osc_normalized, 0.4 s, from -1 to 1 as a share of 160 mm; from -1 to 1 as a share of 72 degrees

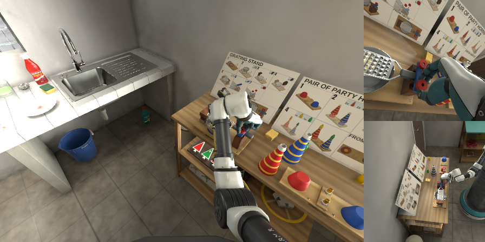R 562 -276 140, 0 0 -100, 48 -88 0, 21, tips 14 27 124, 24 63 126, 6 64 125, -9 41 58, -21 41 52. Base. Head -1 43. Camera 91 -4 657, 71 -1 -70, -1 -100 0

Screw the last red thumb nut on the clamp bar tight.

[0.003, 0.004, 0.003, 0.002, -0.005, -0.407, 0.41, -0.022, -0.136, 0.031, 0.009, 0.085, 0.017, 0.004, 0.093, 0.027, 0.000, -0.005, 0.011, -0.002, -0.001, 0.008, 0.000, 0.000, 0.000, 0.000, 0.000]
